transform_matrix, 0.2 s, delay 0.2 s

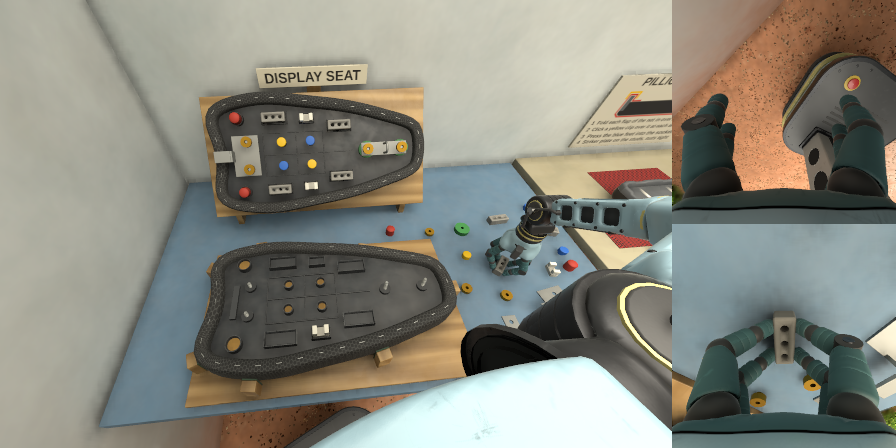R 249 -635 800, 0 0 -100, -93 -37 0, 15, tips 18 -15 129, 19 16 130, -19 16 130, -19 -15 130. L 63 318 485, 0 0 -100, 48 -88 0, 112, tips 19 66 131, 19 -66 131, -19 -66 131, -19 66 131. Base. Head -29 50. Camera 118 -39 1453, 56 -31 -77, -48 -88 0
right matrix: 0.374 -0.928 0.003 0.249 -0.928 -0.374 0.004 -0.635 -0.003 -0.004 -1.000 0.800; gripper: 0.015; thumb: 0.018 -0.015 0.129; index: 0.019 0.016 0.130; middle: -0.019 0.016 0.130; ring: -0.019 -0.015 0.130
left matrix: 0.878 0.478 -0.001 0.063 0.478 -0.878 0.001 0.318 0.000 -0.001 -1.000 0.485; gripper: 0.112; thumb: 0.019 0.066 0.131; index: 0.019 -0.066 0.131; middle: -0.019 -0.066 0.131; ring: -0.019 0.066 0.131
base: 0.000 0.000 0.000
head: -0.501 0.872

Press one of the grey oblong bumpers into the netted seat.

right matrix: 0.446 -0.895 0.002 0.259 -0.895 -0.446 0.006 -0.614 -0.004 -0.005 -1.000 0.847; gripper: 0.000; thumb: 0.018 0.017 0.107; index: 0.019 -0.031 0.088; middle: -0.019 -0.032 0.087; ring: -0.019 0.031 0.090
left matrix: 0.878 0.478 -0.001 0.063 0.478 -0.878 0.000 0.318 -0.001 -0.001 -1.000 0.485
